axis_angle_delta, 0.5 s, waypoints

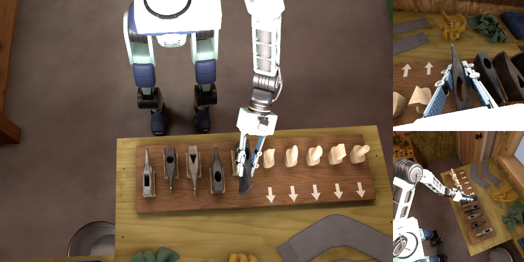R 554 205 125, 76 -22 -61, 0 -94 33, 24. Base. Camera 844 41 1262, -35 2 -94, 6 100 0

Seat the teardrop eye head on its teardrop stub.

position: -0.1 -0.2 2.2; rotation: 1.00 0.02 0.01 4.0; gripper: 0.0
base: 0.0 0.0 0.0
